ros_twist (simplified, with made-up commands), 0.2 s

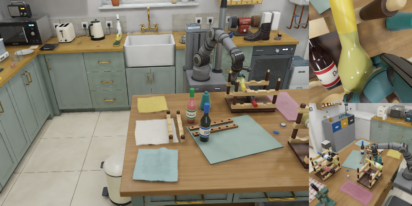R 409 195 178, -49 67 -56, 0 -64 -76, 49, tips 15 10 105, 20 70 105, 5 72 105. Base. Camera 1898 -340 908, -86 -2 -51, 0 100 -4

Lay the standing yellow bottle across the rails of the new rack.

twist: {linear: {x: -0.005, y: 0.003, z: -0.040}, angular: {x: -0.01, y: 0.16, z: 0.26}}
gripper: {position: 0.034}
thumb: {thumb_x: 0.000, thumb_y: 0.000, thumb_z: 0.000}
index: {index_x: 0.000, index_y: 0.000, index_z: 0.000}
middle: {middle_x: 0.000, middle_y: 0.000, middle_z: 0.000}
cmd_vel: {linear: {x: 0.000, y: 0.000}, angular: {z: 0.00}}
